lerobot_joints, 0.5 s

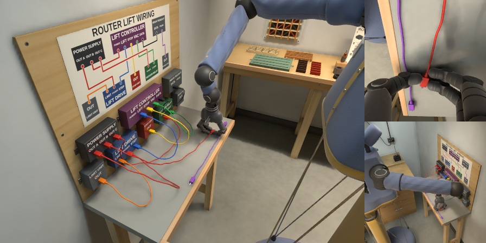R joints 84 37 -123 112 -70 -20 171, 583 -261 5, -1 -21 -98, 100 -9 0, 11, tips 0 -18 159, 15 16 159, -15 15 161. Torso joints 868. Base. Camera 332 683 768, 33 -74 -58, -91 -41 0
{"j1.pos": 83.8, "j2.pos": 36.5, "j3.pos": -122.5, "j4.pos": 112.1, "j5.pos": -70.0, "j6.pos": -20.4, "j7.pos": 171.3, "grip.pos": 7, "thumb_x.pos": 0.0, "thumb_y.pos": -17.7, "thumb_z.pos": 159.0, "index_x.pos": 15.2, "index_y.pos": 15.6, "index_z.pos": 158.9, "middle_x.pos": -15.2, "middle_y.pos": 15.0, "middle_z.pos": 160.8, "t1.pos": 868.4, "forward.pos": 0.0, "left.pos": 0.0, "turn_left.pos": 0.0}

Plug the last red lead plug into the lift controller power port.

{"j1.pos": 83.7, "j2.pos": 36.4, "j3.pos": -122.6, "j4.pos": 112.0, "j5.pos": -70.1, "j6.pos": -20.3, "j7.pos": 171.2, "grip.pos": 7, "thumb_x.pos": 0.0, "thumb_y.pos": -20.3, "thumb_z.pos": 158.8, "index_x.pos": 15.2, "index_y.pos": 9.3, "index_z.pos": 159.9, "middle_x.pos": -15.2, "middle_y.pos": 15.9, "middle_z.pos": 159.5, "t1.pos": 868.2, "forward.pos": 0.0, "left.pos": -0.1, "turn_left.pos": 0.0}
